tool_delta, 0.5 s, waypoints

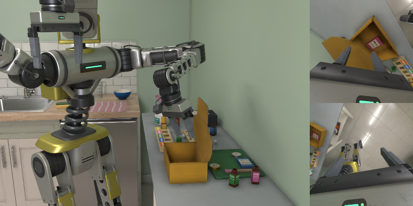R -244 90 796, 0 100 0, -63 0 -77, 110. L 102 368 1022, 34 94 2, -58 19 79, 61. Base. Camera 1366, 0 25 97, 100 0 0

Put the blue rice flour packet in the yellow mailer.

R500500500 L461396470500500423500 B500500500
